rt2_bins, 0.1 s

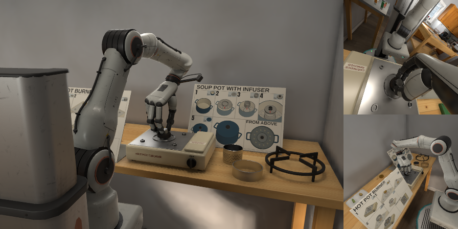R 501 -97 117, 0 -1 -100, -87 49 0, 28, tips 22 41 176, 34 90 178, 9 91 178, -14 57 94, -31 56 84. Base. Camera -534 -368 451, 94 22 -25, 22 -97 0

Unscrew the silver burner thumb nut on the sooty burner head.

0 128 128 128 128 126 110 216 128 130 128 128 126 128 128 125 128 128 128 128 128 128 128 128 128 128
